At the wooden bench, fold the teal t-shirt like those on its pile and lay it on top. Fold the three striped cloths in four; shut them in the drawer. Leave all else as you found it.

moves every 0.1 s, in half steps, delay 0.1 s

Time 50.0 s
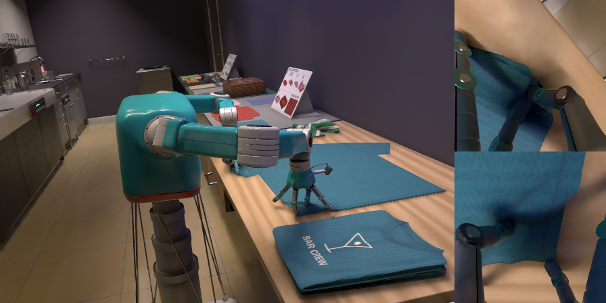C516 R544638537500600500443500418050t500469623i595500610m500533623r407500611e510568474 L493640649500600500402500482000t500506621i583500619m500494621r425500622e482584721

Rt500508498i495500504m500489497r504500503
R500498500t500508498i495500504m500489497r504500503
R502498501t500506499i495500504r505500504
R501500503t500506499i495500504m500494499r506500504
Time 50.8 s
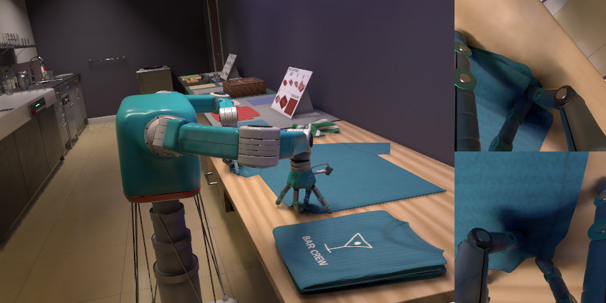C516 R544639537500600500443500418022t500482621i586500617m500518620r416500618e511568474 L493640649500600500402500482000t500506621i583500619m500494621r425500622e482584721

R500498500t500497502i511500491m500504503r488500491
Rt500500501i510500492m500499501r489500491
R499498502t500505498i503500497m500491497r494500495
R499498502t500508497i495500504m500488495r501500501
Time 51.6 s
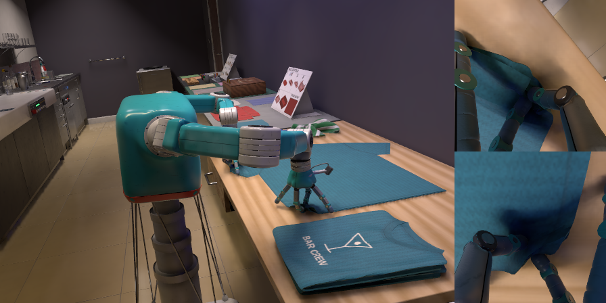C516 R544639538500600500443500418010t500487620i588500615m500511618r413500616e511569474 L493640649500600500402500482000t500506621i583500619m500494621r425500622e482584721

Rt500508496i494500503m500489495r505500503
R499496502t500509496i494500503m500488494r503500502
R499496502t500508496i494500503r504500502
Rt500508496m500489494r504500502
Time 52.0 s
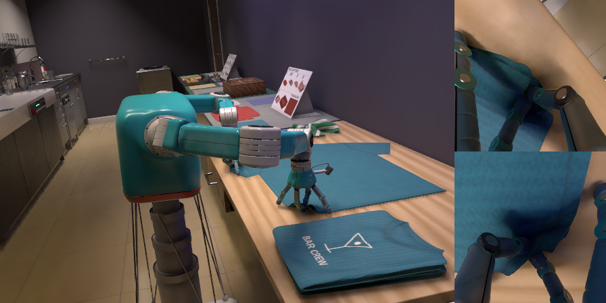C516 R545638538500600500443500418001t500491619i581500619m500506617r417500618e511569475 L493640649500600500402500482000t500506621i583500619m500494621r425500622e482584721

R500498500t500510495i496500502m500487492r503500501
R502498501t500517489m500478483r503500501
Rm500479484r503500501
Rt500515490m500480485r504500502
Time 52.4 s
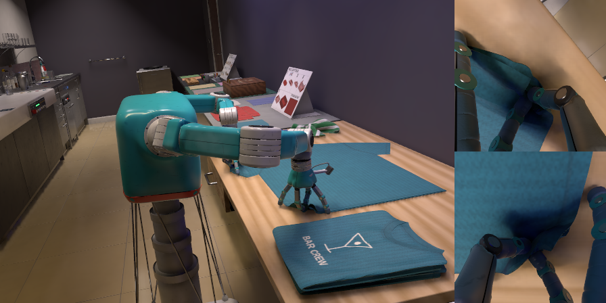C516 R545639538500600500443500418000t500493619i577500621m500506618r421500620e512569475 L493640649500600500402500482000t500506621i583500619m500494621r425500622e482584721

Rt500516489m500479484
Rt500521484m500473477e503494504
R499498502t500521483i499500501m500473476
Rt500521483m500472475
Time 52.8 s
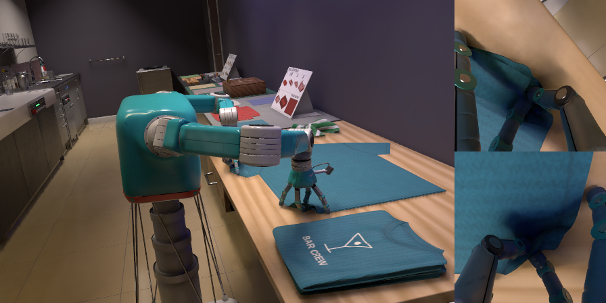C516 R545639538500600500443500418000t500493620i576500621m500505618r425500622e512568475 L493640649500600500402500482000t500506621i583500619m500494621r425500622e482584721

R499498502t500522483
hold
hold
hold
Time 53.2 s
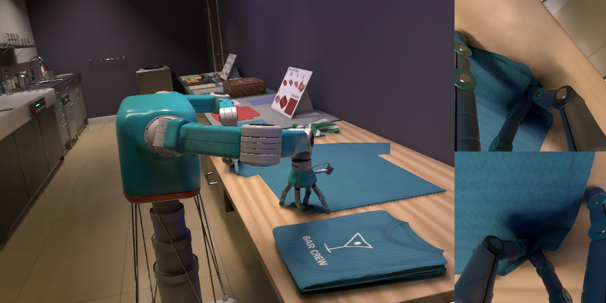C516 R545639539500600500443500418000t500494620i576500622m500505618r425500622e512568475 L493640649500600500402500482000t500506621i583500619m500494621r425500622e482584721

hold
R498492499 L500488500
R498486499 L500478500
R501480498 L503468499
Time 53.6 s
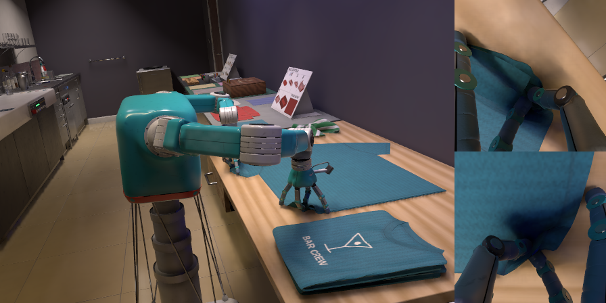C516 R545638539500600500443500418000t500494620i576500622m500506618r425500622e512568475 L493638649500600500402500482000t500506621i583500619m500494621r425500622e482584721

R501476498 L506460501
R502474496 L510456503
R500474496 L510456503
R501476498 L512456502
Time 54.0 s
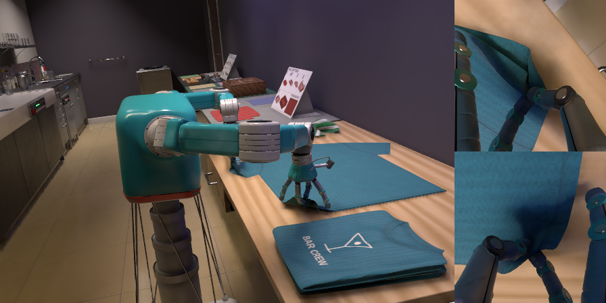C516 R546633538500600500443500418000t500494620i576500622m500506618r425500622e511566475 L495630649500600500402500482000t500506621i583500619m500494621r425500622e483579721

R501480498 L517456502
R504482497 L520460504
R506482497 L524462506
R508484497 L527464505
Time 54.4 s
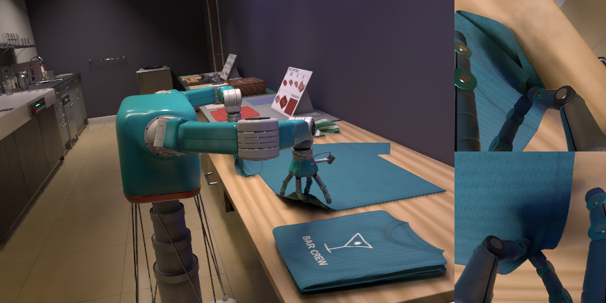C516 R546629538500600500443500418000t500494620i576500622m500506618r425500622e511564474 L499622650500600500402500482000t500506621i583500619m500494621r425500622e483573721

R507486499 L528466506
R509488500 L531468505
R510488498 L533470506
R512490499 L535472507
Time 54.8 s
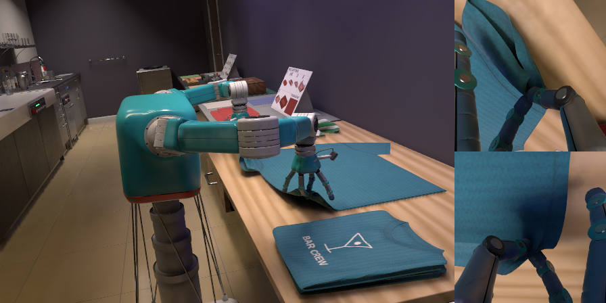C516 R549627538500600500443500418000t500494620i576500622m500506618r425500622e511563475 L506615652500600500402500482000t500506621i583500619m500494621r425500622e484569720

R512492499 L535474507
R511492501 L535478507
R509494500 L531484505
R506496501 L522488505
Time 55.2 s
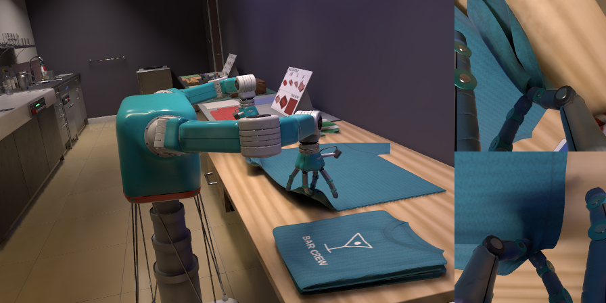C516 R551626537500600500443500418000t500494620i576500622m500506618r425500622e512563476 L514610653500600500402500482000t500506621i583500619m500494621r425500622e485567719

R504498500 L514490503
L506492501
hold
hold
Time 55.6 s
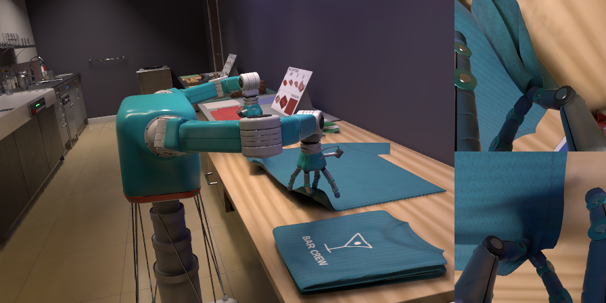C516 R552626538500600500443500418000t500494620i576500622m500506618r425500622e513563476 L517609654500600500402500482000t500506621i583500619m500494621r425500622e486566718

hold
hold
R498496499
hold
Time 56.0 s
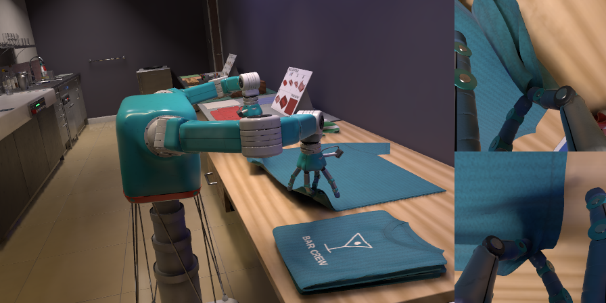C516 R552626538500600500443500418000t500494620i576500622m500506618r425500622e513563476 L517609654500600500402500482000t500506621i583500619m500494621r425500622e486566718

hold
hold
R499494497 L502490501
R500492496 L505484503
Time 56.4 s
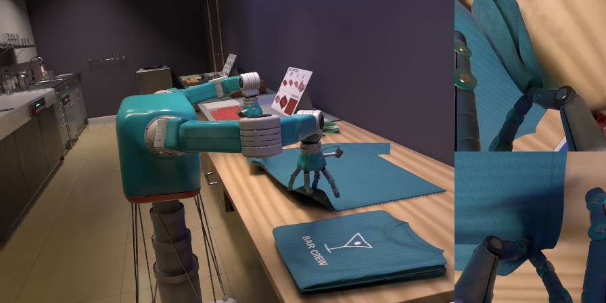C516 R552626538500600500443500418000t500494620i576500622m500506618r425500622e513563476 L517609654500600500402500482000t500506621i583500619m500494621r425500622e486566718

R501490494 L509476505
R503488495 L512472507
R504486493 L517470507
R506486494 L519470508e502478496
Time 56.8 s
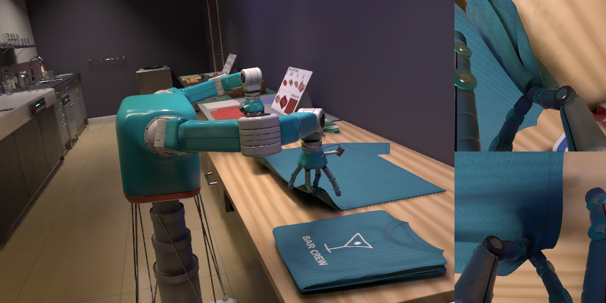C516 R553624536500600500443500418000t500494620i576500622m500506618r425500622e512563476 L520604655500600500402500482000t500506621i583500619m500494621r425500622e486564718

R506488494e498498499 L519470508e499470497
R506488494e500492500 L520470509e498468495
R506486492 L520472509e501476494
R508486493 L523474508e500480496
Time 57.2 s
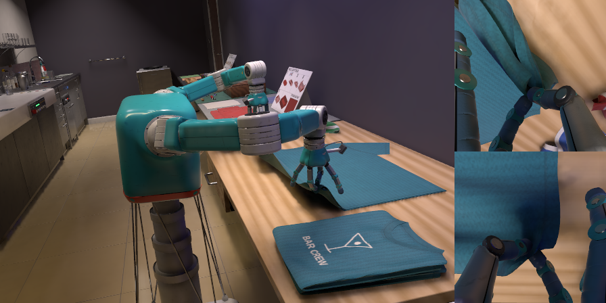C516 R555621535500600500443500418000t500494620i576500622m500506618r425500622e512561476 L525598657500600500402500482000t500506621i583500619m500494621r425500622e486558717

R510488494 L525476509e504488493
R512486495 L525476509e504488493
R512486495 L525476509e502480492
R512488495 L527480510e499476493
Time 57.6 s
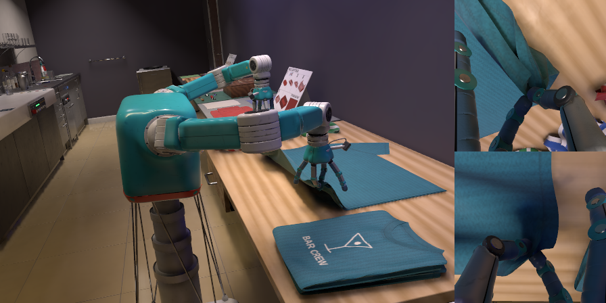C516 R557619534500600500443500418000t500494620i576500622m500506618r425500622e512560476 L530593659500600501402500482000t500506621i583500619m500494621r425500622e487555715

R514490496 L526482507e503482490
R513490498 L524482506
R508492497 L518486505
R504494497 L510492503
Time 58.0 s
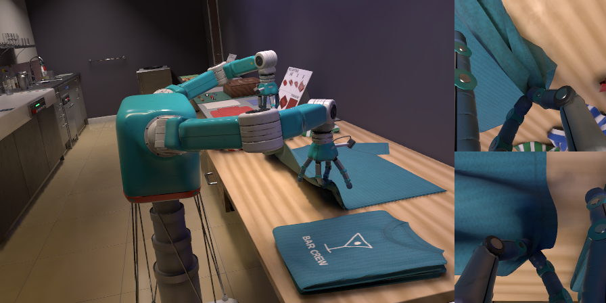C516 R560618533500600500443500418000t500494620i576500622m500506618r425500622e513560477 L535590661500600501402500482000t500506621i583500619m500494621r425500622e487551713

L504494502
R500496500
hold
hold
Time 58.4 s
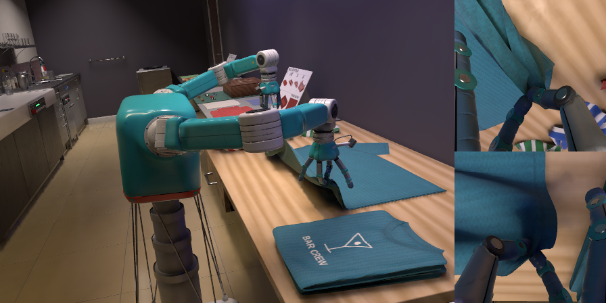C516 R561617533500600500443500418000t500494620i576500622m500506618r425500622e513560477 L537590661500600501402500482000t500506621i583500619m500494621r425500622e488551712

hold
hold
hold
hold
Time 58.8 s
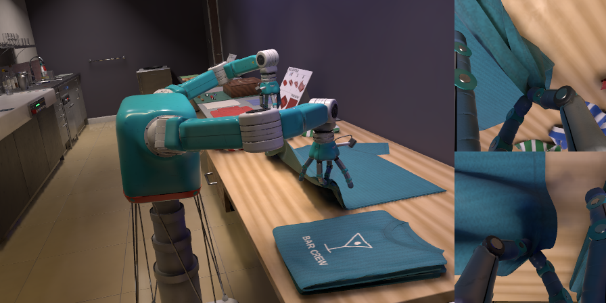C516 R561617533500600500443500418000t500494620i576500622m500506618r425500622e513560477 L537590661500600501402500482000t500506621i583500619m500494621r425500622e488551712

hold
hold
R492498498 L489500499
R488500498 L479502498
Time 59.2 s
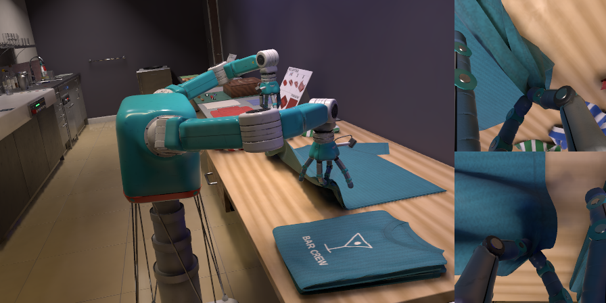C516 R561617533500600500443500418000t500494620i576500622m500506618r425500622e513560477 L537590661500600501402500482000t500506621i583500619m500494621r425500622e488551712

R481500497 L469504495
R477500497 L463508494
R476502494 L457508495
R475502496 L455508495
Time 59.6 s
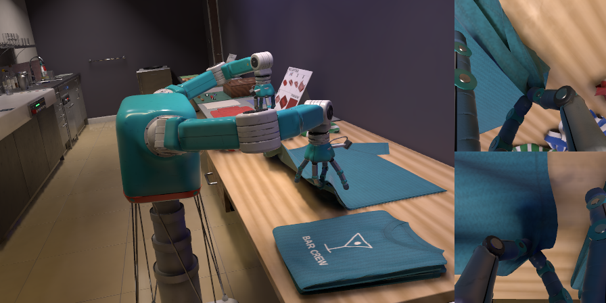C516 R557618533500600500443500418000t500494620i576500622m500506618r425500622e511560476 L531591660500600501402500482000t500506621i583500619m500494621r425500622e486551715

R473502495 L454508494
R473502495 L454508494
R473500495 L455508495
R475500496 L455510495
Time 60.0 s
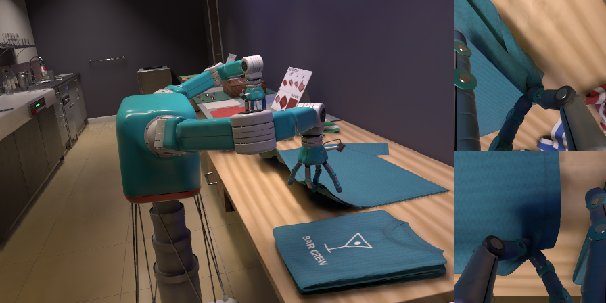C516 R551619531500600500443500418000t500494620i576500622m500506618r425500622e508559473 L521594659500600501402500482000t500506621i583500619m500494621r425500622e483552719

R475502496 L455510495
R475502496 L455508495
R476502494 L458506494
R478500495 L464506495
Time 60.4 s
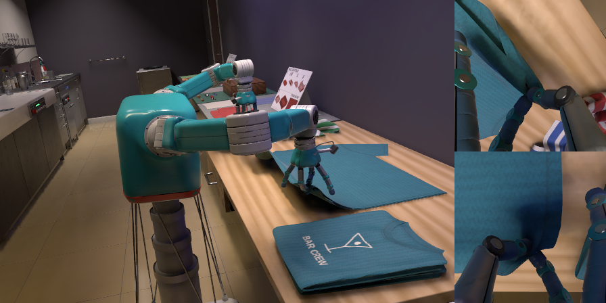C516 R546620530500600500443500418000t500494620i576500622m500506618r425500622e506559470 L511596657500600500402500482000t500506621i583500619m500494621r425500622e480552722

R483500498 L472504497e493496505
R489498499 L481502497e494492503
L489500499
hold
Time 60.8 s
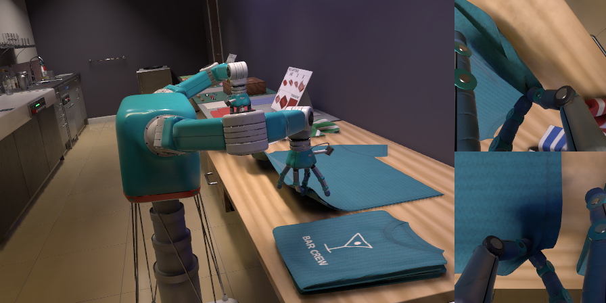C516 R543621530500600500443500418000t500494620i576500622m500506618r425500622e504558469 L506598657500600500402500482000t500506621i583500619m500494621r425500622e478551723

hold
R498498499
hold
B494500500
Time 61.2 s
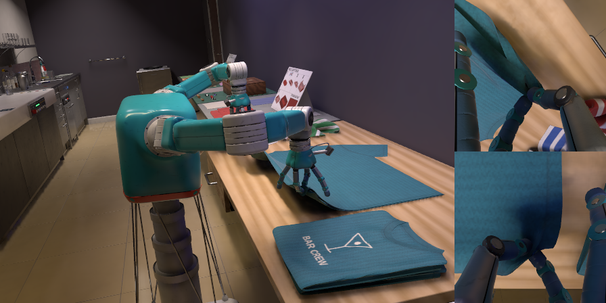C516 R543621530500600500443500418000t500494620i576500622m500506618r425500622e504558469 L506598657500600500402500482000t500506621i583500619m500494621r425500622e478551723

B480500500
B466500500
B455500500
B448500500
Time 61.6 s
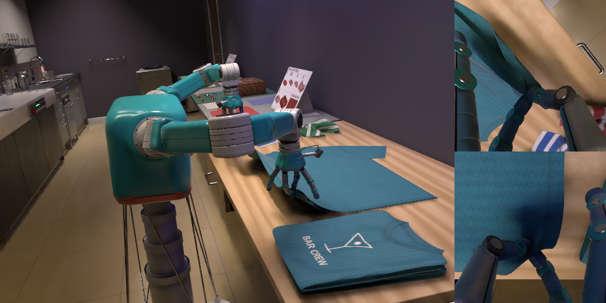C516 R536621528500600500443500418000t500494620i576500622m500506618r425500622e495558467 L498598655500600500402500482000t500506621i583500619m500494621r425500622e470551721

B447500500
B450500500
B458500500
B472500500
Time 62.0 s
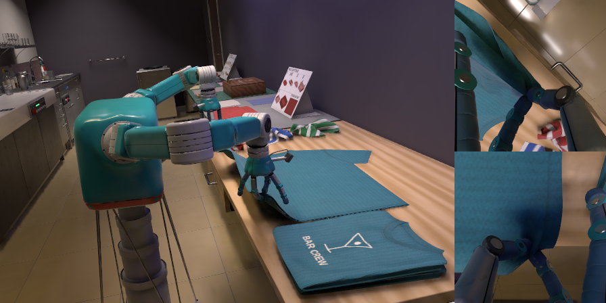C516 R511620524500600500443500418000t500494620i576500622m500506618r425500622e474558463 L474598651500600500402500482000t500506621i583500619m500494621r425500622e448551717

B487500500
hold
hold
hold
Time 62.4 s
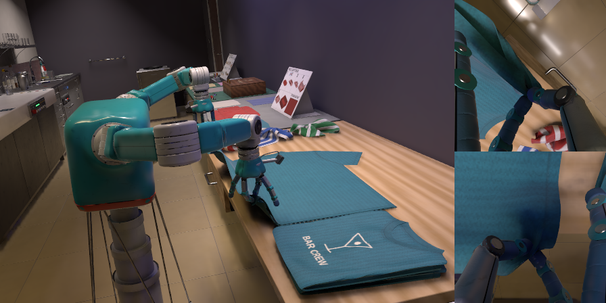C516 R507621523500600500443500418000t500494620i576500622m500506618r425500622e467558462 L469598650500600500402500482000t500506621i583500619m500494621r425500622e441551716

hold
hold
hold
hold
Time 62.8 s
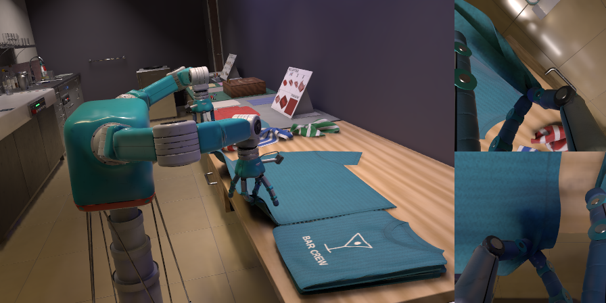C516 R506621523500600500443500418000t500494620i576500622m500506618r425500622e467558462 L469598650500600500402500482000t500506621i583500619m500494621r425500622e441551716

hold
hold
hold
R497498501 L490498502
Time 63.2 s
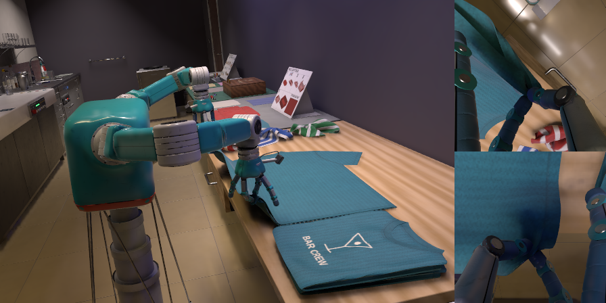C516 R506621523500600500443500418000t500494620i576500622m500506618r425500622e467558462 L469598650500600500402500482000t500506621i583500619m500494621r425500622e441551716

R495498504 L483498502
R492496507 L473500504
R492496507 L468500506
R492496507 L463500505
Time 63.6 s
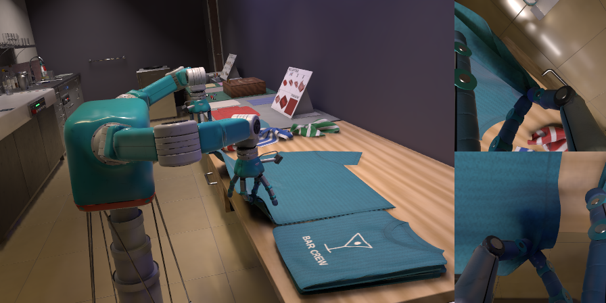C516 R506621524500600500443500418000t500494620i576500622m500506618r425500622e467559462 L465598650500600500402500482000t500506621i583500619m500494621r425500622e439551717

R491498509 L463500505
R489498508 L463500505
R491496509 L465500506
R493496505 L472500506
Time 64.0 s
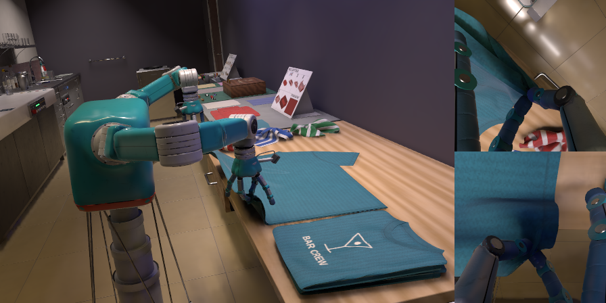C516 R504621526500600500443500418000t500494620i576500622m500506618r425500622e468559462 L458599651500600500402500482000t500506621i583500619m500494621r425500622e436551720

R495498504 L482498504
R497498501
hold
hold
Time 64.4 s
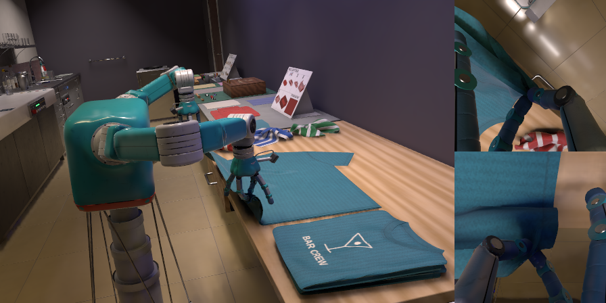C516 R503621526500600500443500418000t500494620i576500622m500506618r425500622e468559463 L455599652500600500402500482000t500506621i583500619m500494621r425500622e433551721

hold
hold
hold
hold
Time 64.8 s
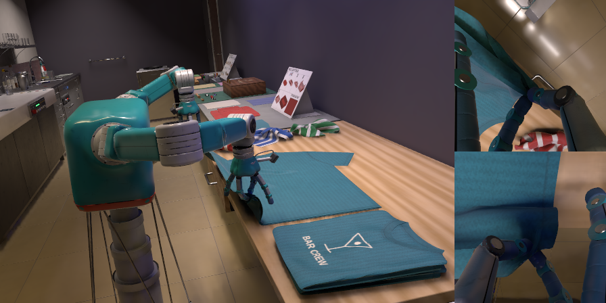C516 R503621526500600500443500418000t500494620i576500622m500506618r425500622e468559463 L455599652500600500402500482000t500506621i583500619m500494621r425500622e433551721

L507494499
R499496497 L517488498
R501496494 L528484499
R502494492 L535480498
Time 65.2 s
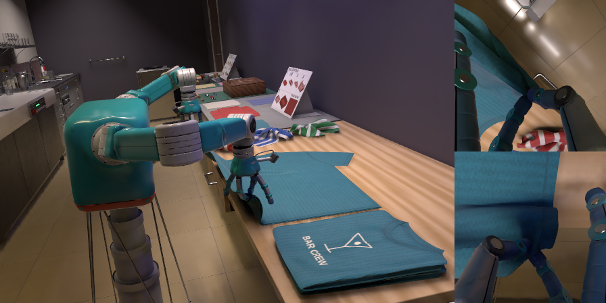C516 R503620526500600500443500418000t500494620i576500622m500506618r425500622e468559462 L457598652500600500402500482000t500506621i583500619m500494621r425500622e434550721

R501494494 L540480496
R502496492 L542482497
R502496492 L544484498e516496486
R504496493 L545486497e517494484
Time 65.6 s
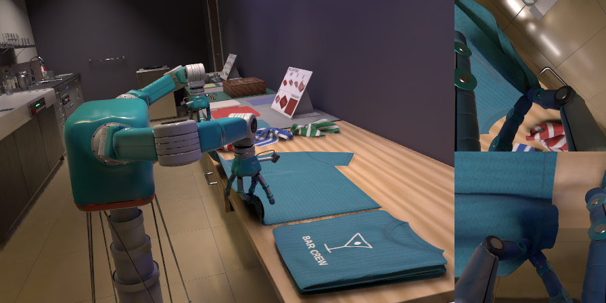C516 R504620524500600500443500418000t500494620i576500622m500506618r425500622e467558462 L467594652499600500402500482000t500506621i583500619m500494621r425500622e438550718

R504496493 L545488497
R503496495 L545490497
R505496496 L546490499
R505496496 L546492499
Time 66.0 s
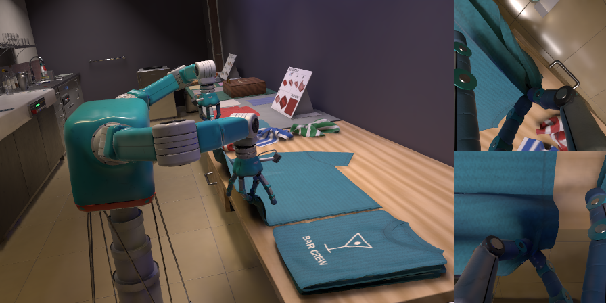C516 R505620523500600500443500418000t500494620i576500622m500506618r425500622e466558461 L477592651499600500402500482000t500506621i583500619m500494621r425500622e442550714

R505498496 L546494499
R505498496 L547494497
R506498497 L547496497
R507498499 L546498499
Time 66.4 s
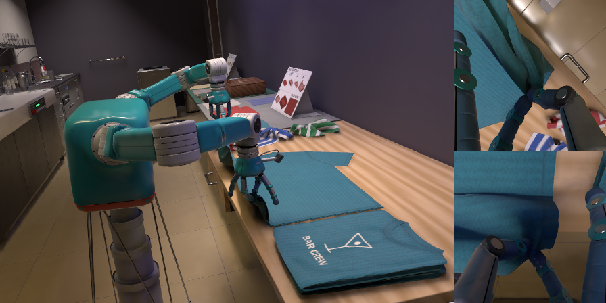C516 R506620522500600500443500418000t500494620i576500622m500506618r425500622e466558461 L488592651500600500402500482000t500506621i583500619m500494621r425500622e447551710

R509498500 L546502499
R512500499 L544506498
R514502499 L543512500
R516502499 L543516500
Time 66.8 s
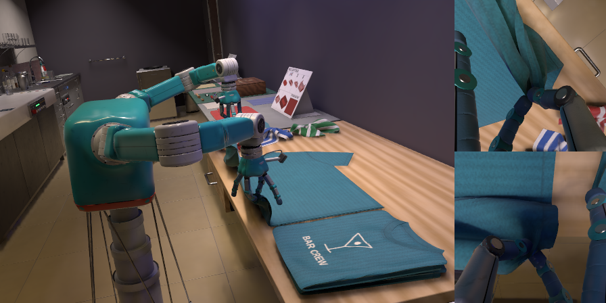C516 R509620523500600500443500418000t500494620i576500622m500506618r425500622e468559462 L498593651500600501402500482000t500506621i583500619m500494621r425500622e451552706

R518502500 L541518499498500499500
R518504500 L538520500
R517504502 L538522500
R517504502 L538522500
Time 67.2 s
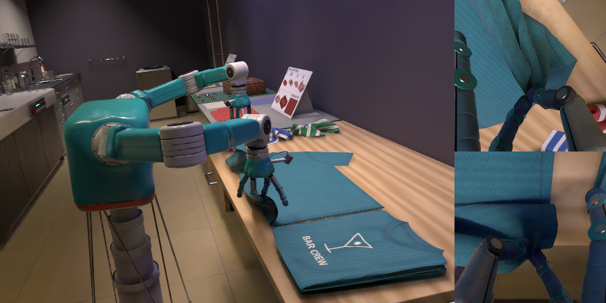C516 R513621523500600500443500418000t500494620i576500622m500506618r425500622e470560464 L507598651500600500402500482000t500506621i583500619m500494621r425500622e455555702

R517504502 L538524500
R515504501 L538524500
R515504501 L537524499
R514506503 L536524501500500496500
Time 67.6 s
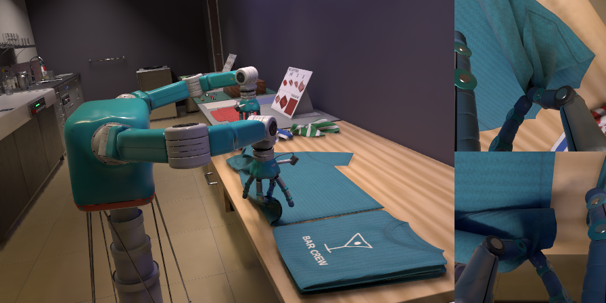C516 R517623523500600500443500418000t500494620i576500622m500506618r425500622e472562466 L516604651500600500402500482000t500506621i583500619m500494621r425500622e459558697

R512506502 L534526500
R511506501 L534526500500500496500
R511508501 L534528500501500494500
R511508501 L534530500501500494500
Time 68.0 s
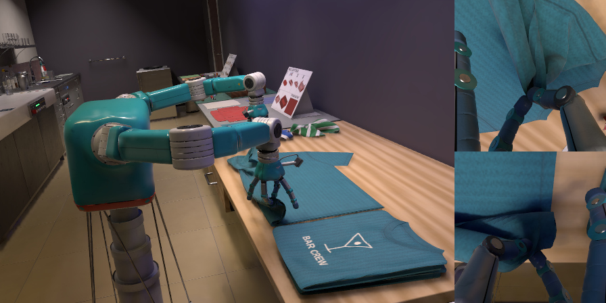C516 R520625524500600500443500418000t500494620i576500622m500506618r425500622e474563467 L524610652502600500402502482000t500506621i583500619m500494621r425500622e462562692

R511508501 L531532501500500496500
R510508503 L530532498501500494500
R510510503 L530532500
R509510500 L530532500500500496500
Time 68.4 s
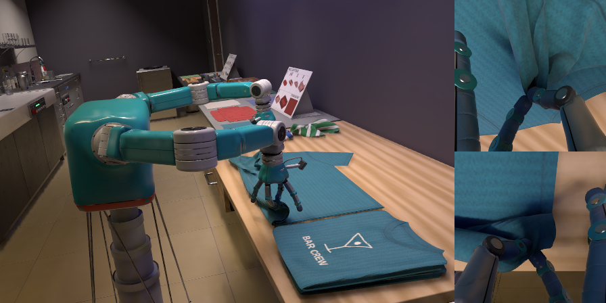C516 R523627524500600500443500418000t500494620i576500622m500506618r425500622e475565469 L531618652506600501402506482000t500506621i583500619m500494621r425500622e464566687

R509510500 L527534501501500494500
R510512503 L527534501501500494500
R510514503 L527536501501500494500
R509514500 L525536500501500494500
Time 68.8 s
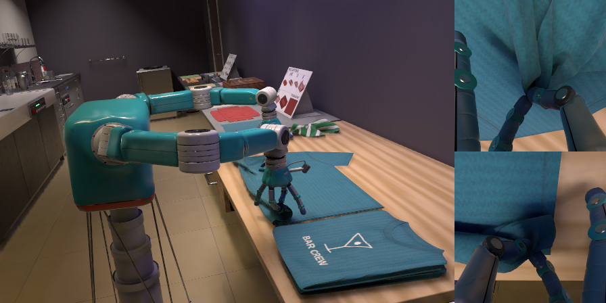C516 R525630525500600500443500418000t500494620i576500622m500506618r425500622e477567470 L537625652509600502402509482000t500506621i583500619m500494621r425500622e466570682

R508514502 L521534500501500494500
R505512503 L518528500501500494500
R504508502 L513522500
R503504499 L507514499
